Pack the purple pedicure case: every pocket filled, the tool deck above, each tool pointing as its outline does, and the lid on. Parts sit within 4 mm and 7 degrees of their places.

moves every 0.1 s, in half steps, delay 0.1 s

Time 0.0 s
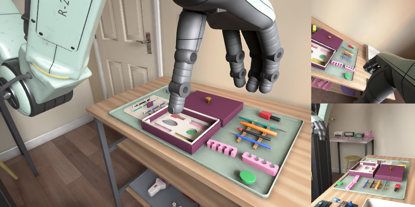C526 R519529315500600500586500550115t519487648i527625649m505626650r484626645e443528333

hold
Rm500498500
Ri497500500m500477498r500488501
Ri495500500m501448482r500451492
Ri493500499m502437455r502430465
Rm502456450r503443438
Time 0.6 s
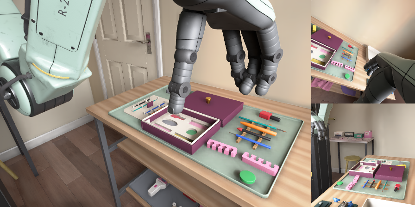C526 R519529315500600500586500550105t519487648i524625649m505597645r484605646e443528333

Rm502482466r503475446
hold
Rm500498492r500500492
Ri500501500m500499495
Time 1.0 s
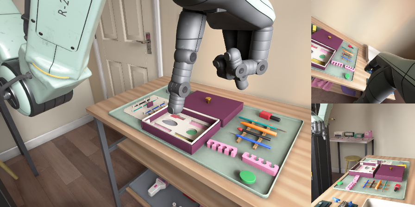C526 R519529315500600500586500550081t520487647i520621650m508553595r486549582e443528333

R504506505499500498500t500503501i500497500
R512516512497498495500t500507501i500493500
R524528522494498487500t500510501i500491500
R535540532491498482500t500511500i500491500
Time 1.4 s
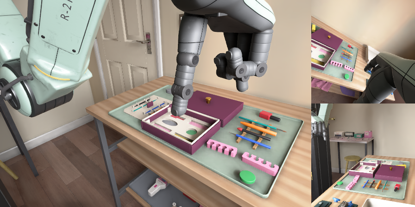C526 R521531316502600499586499551075t520490648i520616650m508552590r486549580e442529334

R544554541488494475500t500510500i500491500
R552566548489492468500t500510500i500490500
R561574553492490469500t500510500i500489500
R566578555494488474500t500511500i500495500
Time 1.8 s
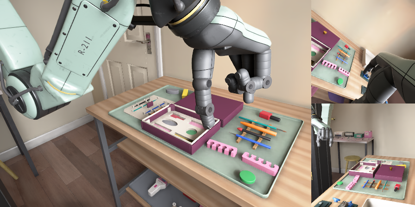C526 R531542324520598493583487555055t520504649i520604650m508552590r486549580e435536344

R569578556497488484500t500510500i500495500
R572580554498490492500t500502500i500496500m500500499
R575578555494490501500t500510499i501485498m500500497r500500497
R573580556488492508500t500501500i500499500m500501500r500500499
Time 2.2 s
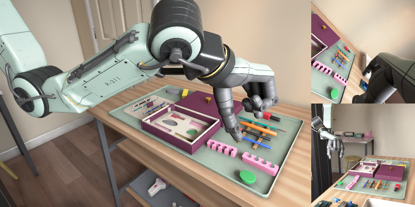C526 R545557335532595492576480561040t520515649i520597650m508552590r486549580e434538350

R568576554483494510500t500504500i500498500
R556572549482496509500t500498500i499506501m500500501r500500502
R542560538483496506500
R527550525486498502500
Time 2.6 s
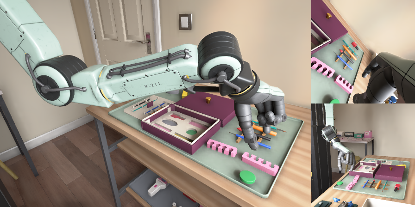C526 R561577348525595483574493567034t520519649i520592650m508553590r486548579e445533354

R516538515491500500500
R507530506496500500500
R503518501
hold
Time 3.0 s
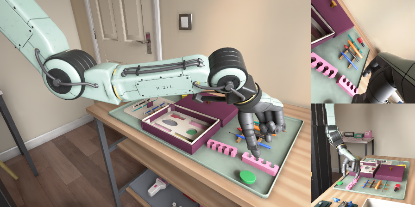C526 R565585351523594476573499568036t520518648i519594650m508552589r486549580e448531357

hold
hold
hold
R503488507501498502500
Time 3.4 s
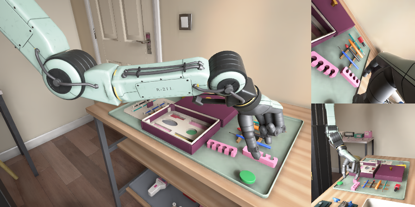C526 R565587351524594476573499568037t520518648i519594650m508552589r486549580e448531357

R510480515504498505500
R516486525507498506500
R518500533508498507500
R514512524505498506500
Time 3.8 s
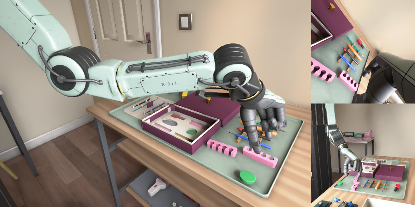C526 R567584354522595479572499569037t520518648i519594650m508552589r486549580e452529357

R507516510
R501510502
R498502501
hold
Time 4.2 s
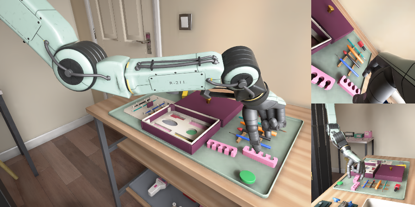C526 R569587358519596481572500570037t520518648i519594650m508552589r486549580e455527358

hold
R502512499t500503500i500498500
R502524499503500501500t500506500i500495500
R500538500i500495500
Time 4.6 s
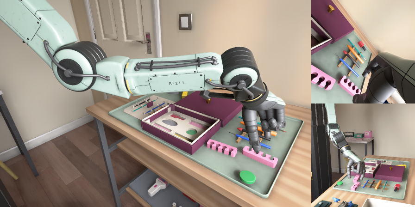C526 R569588358519596481572500570036t520518648i519594650m508552589r486549580e455527358

R500548500t500504500i500494500
R498544501t500503500i500495500
R500530500t500503500
R500516500t500499500
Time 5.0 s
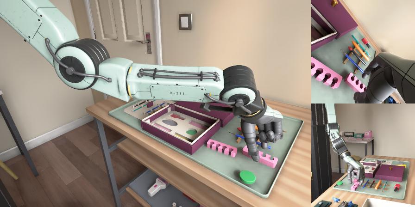C526 R569597358518597482572499570027t520524648i520587650m508552589r486549580e457526357

R500506500t500504500i500494499m500500499r500500499
Rt499500500i500499500m500500501r500500499
Rt500501500i500498500m500500501
Rt500501500i500502500r500500501
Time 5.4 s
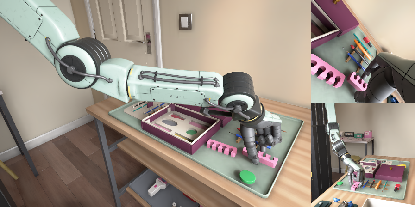C526 R569600358519597482572499570023t519526649i520584650m508552590r486549579e457525357

Rt500501500r500500501
Ri500498500
Rt500504500i500495500
Rt500505500
Ri500495500
Rt500504500i501495500
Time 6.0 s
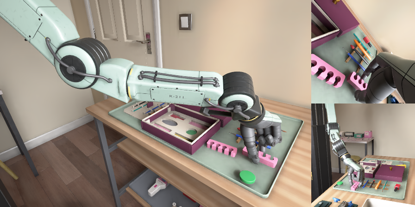C526 R569600358519597482572499570018t520530649i520581650m508552590r486549580e457525357

Rt500504500i501495500
Rt500504500i501495500
Rt500501499i500498499
Rt500505499i500494498m500500497r500500497
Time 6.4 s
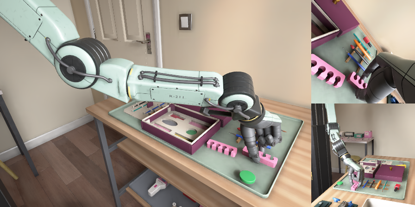C526 R569600358519597482572499570012t520533649i521577651m508552590r486549580e457525357

Rm500499496r500500496
Rt501506499
Rt501507499m500500496r500500497
Ri501494499m500500496r500500497
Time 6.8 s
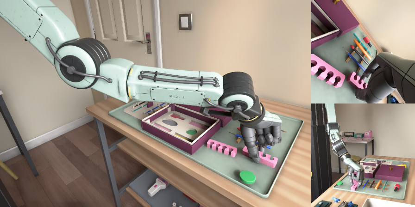C526 R569600358519597482572499570011t519533649i521576650m508551586r486549576e457525357

Rm500500496r500500497
Rm500500496r500501497
R500498500r500501497
R500486500m500501497r500501497
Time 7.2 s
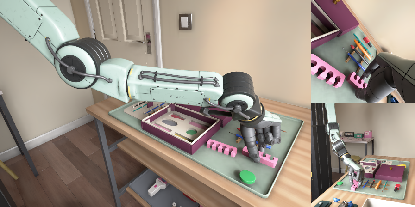C526 R569600358519597482572499570011t520534649i521576650m508552581r486549573e457525357

R500470500
R498450501
R495438504504500498500
R483436519510500493500
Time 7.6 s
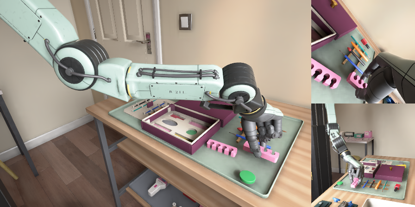C526 R569593358519597482572499570012t520534649i521576650m508553578r486550570e456526357

R467438533515500489500
R452450552516498488500
R438468569519498489500
R431484579516500492500
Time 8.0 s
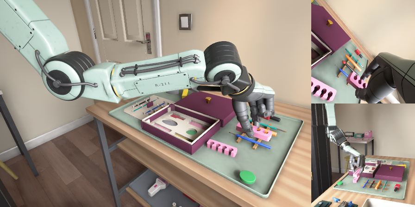C526 R563579365526596492571487569012t520534649i521576650m508553578r486550570e445534359

R430494582514502496500
R429500584513500500500
R431506584513500505500
R437514577514500507500
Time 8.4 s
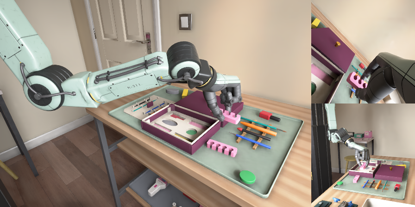C526 R547577383530595502570477567012t520534649i521576650m508553578r486550570e427542365

R446522568512500507500
R461530549511500504500
R477538526507500501500
R490538511
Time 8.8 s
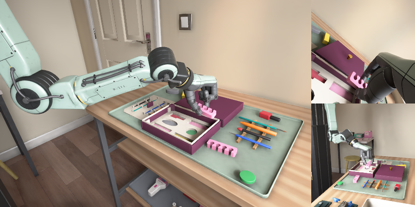C526 R536580397526596509572474565012t520534649i521576650m508553578r486550570e416545368

R495530504503498501500
R500516500
hold
R500500500
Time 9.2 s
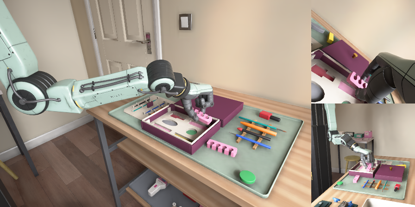C526 R533588400526596512571473565012t520534649i521576650m508553578r486550570e415546368

hold
hold
R501506502500502500500
R499518503
R497526504
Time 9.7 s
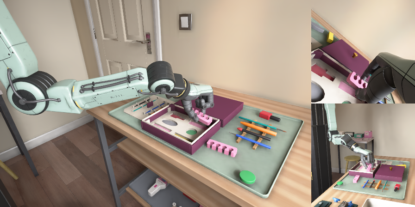C526 R534589400526596512572473564012t520534649i521576650m508553578r486550570e415546368

R498528501
R500522500
R500514500
R502506499
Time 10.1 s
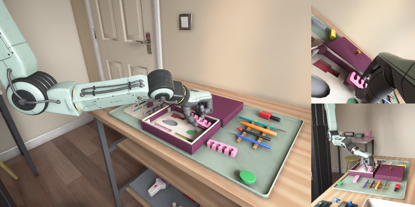C526 R533594400526596512572473564012t520534649i521576650m508553578r486550570e414546368

hold
R501500497
hold
hold
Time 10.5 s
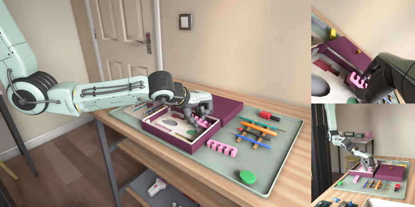C526 R534595400526596512572473564012t520534649i521576650m508553578r486550570e414546368

Rt501506499m500501499r500501499
Rt500503499i500497499
Rt499500500i500501500m500499500r500499500
Rt500499500m500499501r500499501
hold
Rt501499500i500501500
Rt500498500
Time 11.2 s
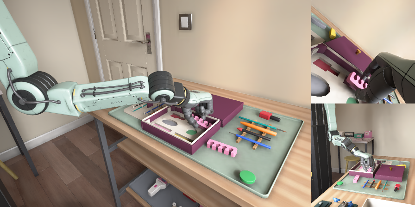C526 R534595400526596512572473564014t519532649i521578650m508553578r486550570e414546368

Rt500496500i499503500
Rt500498500i499504500m500500502r500499502
Rm500500506r500499505
Ri500501500
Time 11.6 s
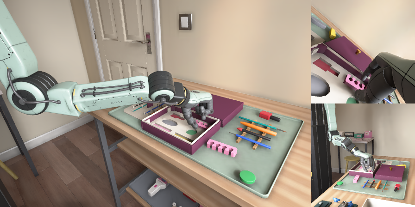C526 R534595400526596512572473564018t519529649i520581650m508553579r486549570e414546368

Rm500500503
hold
hold
R500486500t500499500i500501500m500500501
R500470500t500497500i499503500m500500503r500500503
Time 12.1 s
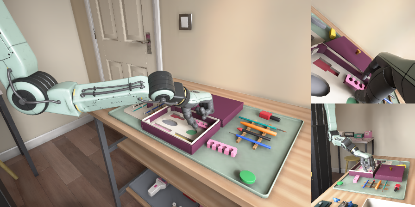C526 R534595400526596512572473564019t519530649i520582650m508552584r486549575e414546368

R501454497498500501500r500500504
R504444489496498500500m500500503
R514444465488494499500m500500503r500500502
R524454438482492500500
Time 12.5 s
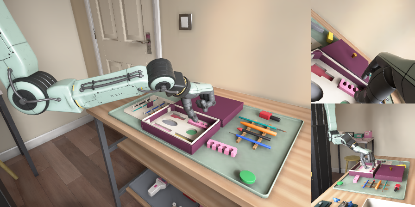C526 R534585399526596510571474565023t519527649i519585650m508552587r486549578e415546368

R530474419479490501500
R534492413475488503500
R532506418477488507500
R526514433479492508500
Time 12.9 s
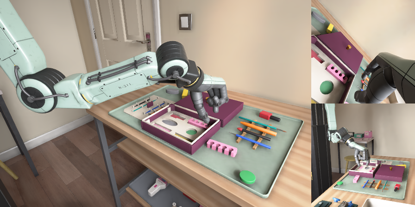C526 R540579382526597497566485574023t519527649i519586650m508552589r486549579e425543365

R518522454483496506500
R510528471487496506500
R505528487493498503500
R503520496496500500500
